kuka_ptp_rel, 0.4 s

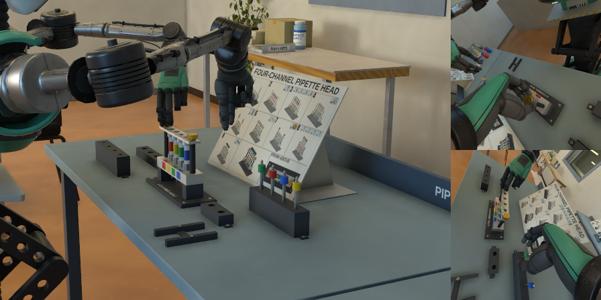R joints 125 71 -107 108 117 -62 -26, 486 -219 219, 0 1 -100, 51 86 1, 37, tips 15 20 125, 24 73 126, 6 72 125, -10 40 66, -21 39 59. L joints 110 41 -101 89 135 -76 -76, 469 81 165, 1 0 -100, 48 88 0, 14, tips 25 -32 124, 24 -64 125, 4 -60 125, -10 -42 56, -22 -42 51. Torso joints 229. Base. Camera -206 -1621 548, 43 87 -24, 90 -44 0

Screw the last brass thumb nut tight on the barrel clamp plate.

R: PTP_REL {A1 -0.04, A2 -0.11, A3 -0.01, A4 -0.10, A5 0.02, A6 0.02, A7 -0.01}
L: PTP_REL {A1 0.85, A2 2.93, A3 -0.65, A4 4.00, A5 -2.03, A6 5.60, A7 8.29}
L: GRIP(20.9)
L: SET_thumb({thumb_x 1.0, thumb_y 6.9, thumb_z 0.6})
L: SET_index({index_x 0.1, index_y -5.4, index_z 0.2})
L: SET_middle({middle_x -0.1, middle_y -4.8, middle_z 0.6})
